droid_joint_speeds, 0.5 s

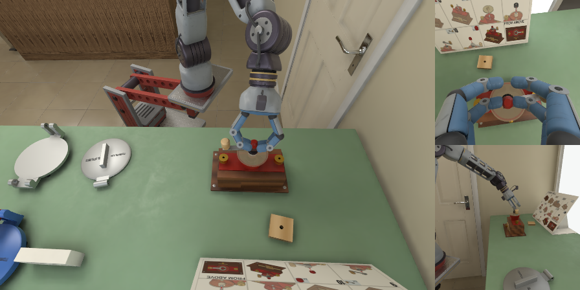R joints 35 12 107 -36 37 152, 745 -414 177, 17 -56 -81, -95 -30 0, 10, tips 18 -13 130, 18 13 131, -18 15 131, -18 -15 131. Torso joints 300. Camera 808 -699 593, -29 50 -81, 89 45 -4

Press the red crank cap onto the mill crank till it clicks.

[0.00, 0.01, 0.02, -0.03, -0.03, 0.04, 0.92, 0.000, 0.000, 0.000, 0.000, 0.000, 0.000, 0.000, -0.002, -0.002, 0.000, 0.002, -0.003, 0.000]
